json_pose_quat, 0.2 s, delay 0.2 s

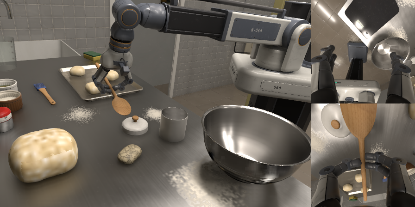R 348 -710 112, -9 -21 -97, 64 -76 11, 4, tips 0 -11 126, 12 10 130, -12 10 130. L 577 -107 331, 0 0 -100, 0 -100 0, 126, tips 0 75 145, 12 -74 147, -12 -74 147. Camera 980 -473 417, -88 -13 -45, -18 98 8
{"right": {"position": [0.348, -0.710, 0.112], "rotation": [0.084, 0.936, 0.334, -0.077], "gripper": 0.004, "thumb": [0.000, -0.011, 0.126], "index": [0.012, 0.010, 0.130], "middle": [-0.012, 0.010, 0.130]}, "left": {"position": [0.577, -0.107, 0.331], "rotation": [0.001, -1.000, 0.000, 0.001], "gripper": 0.126, "thumb": [0.000, 0.075, 0.145], "index": [0.012, -0.074, 0.147], "middle": [-0.012, -0.074, 0.147]}}

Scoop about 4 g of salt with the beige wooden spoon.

{"right": {"position": [0.290, -0.644, 0.149], "rotation": [0.114, 0.918, 0.342, -0.163], "gripper": 0.000, "thumb": [0.000, 0.003, 0.118], "index": [0.012, -0.004, 0.121], "middle": [-0.012, -0.004, 0.121]}}
